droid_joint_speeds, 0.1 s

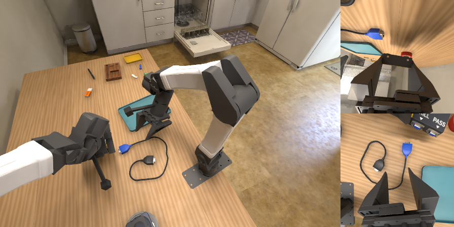R joints 12 -5 125 58 63 87, 273 -134 90, -7 46 -89, 97 25 5, 54. L joints 60 -1 120 28 119 37, 290 22 81, 65 -17 -74, 25 97 0, 65. Camera -94 -40 641, 55 -33 -76, -51 -86 0

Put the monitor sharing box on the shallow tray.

[-0.47, -0.24, -0.01, 0.57, 0.00, -0.55, 0.28, -0.31, 0.38, -0.31, -0.50, -0.76, -1.13, 0.27]
